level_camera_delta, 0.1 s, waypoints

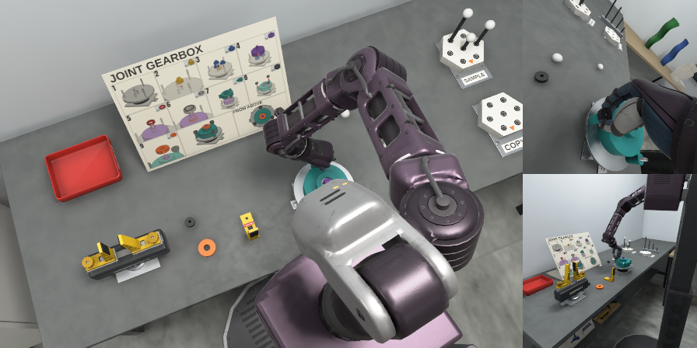R 130 1106 413, 0 100 0, 100 0 3, 17, tips 12 23 104, 21 53 105, 6 54 105, -8 34 49, -18 34 44. Base. Camera 1207, 0 95 32, 100 0 0

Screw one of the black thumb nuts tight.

R500500499500533500485t504527489i497485494m499487494r500501499l500500499 B500500500
